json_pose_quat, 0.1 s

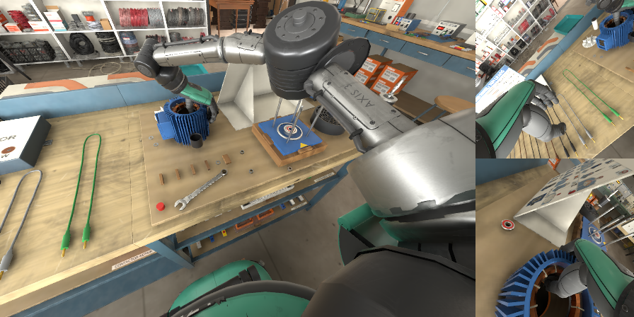R 603 -135 71, 0 0 -100, -3 -100 0, 30, tips 15 24 125, 21 69 126, 4 69 126, -12 66 122, -28 68 110. L 378 325 275, 0 0 -100, -98 18 1, 40, tips 15 -19 124, 21 -74 126, 4 -75 125, -12 -75 122, -27 -77 109. Base. Head -25 43. Camera 136 -35 414, 56 -31 -77, -41 -91 6
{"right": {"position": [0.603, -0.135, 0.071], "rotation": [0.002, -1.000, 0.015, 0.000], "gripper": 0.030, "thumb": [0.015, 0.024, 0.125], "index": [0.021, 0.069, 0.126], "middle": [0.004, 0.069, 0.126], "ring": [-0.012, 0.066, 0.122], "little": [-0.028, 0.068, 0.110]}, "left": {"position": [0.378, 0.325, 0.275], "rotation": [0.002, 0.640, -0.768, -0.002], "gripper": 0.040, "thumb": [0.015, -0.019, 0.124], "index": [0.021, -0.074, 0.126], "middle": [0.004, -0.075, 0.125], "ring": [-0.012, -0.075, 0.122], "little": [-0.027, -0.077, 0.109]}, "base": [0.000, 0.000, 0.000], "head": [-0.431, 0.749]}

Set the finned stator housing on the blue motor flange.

{"right": {"position": [0.603, -0.133, 0.071], "rotation": [0.003, -1.000, 0.014, 0.000], "gripper": 0.015, "thumb": [0.017, 0.044, 0.118], "index": [0.020, 0.057, 0.122], "middle": [0.004, 0.064, 0.124], "ring": [-0.012, 0.062, 0.122], "little": [-0.028, 0.066, 0.110]}, "left": {"thumb": [0.015, -0.019, 0.125]}}
